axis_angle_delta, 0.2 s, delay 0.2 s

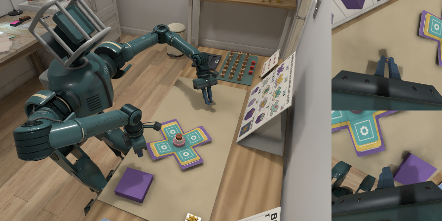R 367 -142 79, 4 4 -100, 71 -71 -1, 0. L 519 299 52, 35 -35 -87, -71 -71 0, 12. Base. Camera 724 -663 837, -31 69 -66, 92 39 -3

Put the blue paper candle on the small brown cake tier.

left position: -0.3 -1.8 1.4; rotation: 0.19 0.20 -0.96 2.6; gripper: 0.8
